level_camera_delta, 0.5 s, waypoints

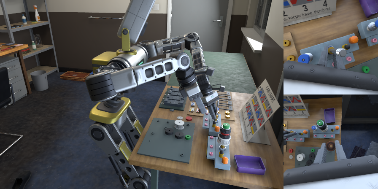R 225 421 761, 47 88 -3, -5 0 -100, 25. L 375 616 1022, 33 88 -35, -72 0 -69, 16. Base. Camera 703, -1 43 90, 100 2 0

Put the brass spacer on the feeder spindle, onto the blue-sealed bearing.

R501502499500500500488 L499516502501500501491 B500500500
